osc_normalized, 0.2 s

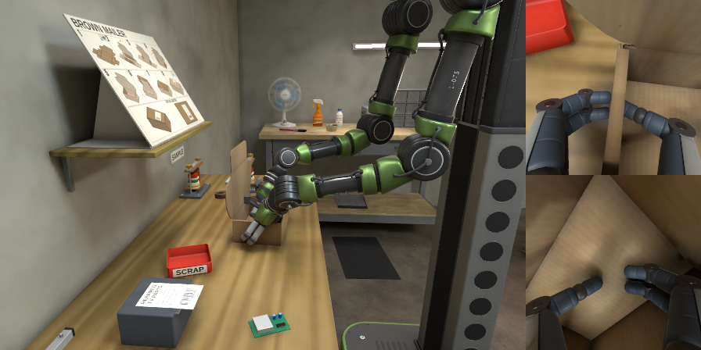R 532 -38 3, 3 1 -100, -76 -65 -3, 26, tips 0 -22 129, 12 21 130, -12 21 130. L 592 103 13, 60 0 -80, -5 -100 -4, 7, tips 0 13 129, 12 -10 129, -12 -11 129. Base. Camera 453 1033 498, 8 -96 -28, -100 -8 -1

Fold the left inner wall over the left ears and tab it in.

[0.000, 0.000, 0.000, 0.000, 0.000, 0.000, 0.60, 0.000, 0.000, 0.000, 0.000, 0.000, 0.000, 0.000, 0.000, 0.000, 0.005, 0.012, -0.054, -0.003, -0.033, 0.002, 0.95, 0.000, 0.000, 0.000, 0.000, 0.000, 0.000, 0.000, 0.000, 0.000, 0.000, 0.000, 0.000]
